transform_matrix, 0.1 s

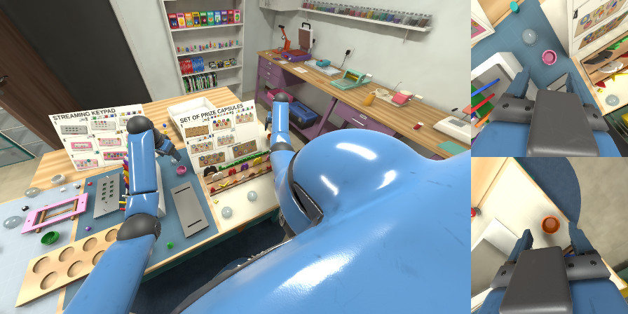R 534 -726 908, 16 -19 -97, -75 -66 0, 74. L 648 -132 988, 18 -24 -95, -85 -52 -3, 73. Base. Head -40 49. Camera 90 -51 1523, 51 -42 -75, -64 -77 0
right matrix: 0.644 -0.747 0.162 0.534 -0.724 -0.664 -0.186 -0.726 0.247 0.003 -0.969 0.908; gripper: 0.074
left matrix: 0.488 -0.854 0.182 0.648 -0.821 -0.520 -0.237 -0.132 0.297 -0.034 -0.954 0.988; gripper: 0.073
base: 0.000 0.000 0.000
head: -0.699 0.849

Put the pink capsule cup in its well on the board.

right matrix: 0.644 -0.747 0.162 0.534 -0.724 -0.664 -0.186 -0.726 0.247 0.002 -0.969 0.909
left matrix: 0.464 -0.874 0.141 0.659 -0.844 -0.485 -0.229 -0.144 0.268 -0.013 -0.963 0.940
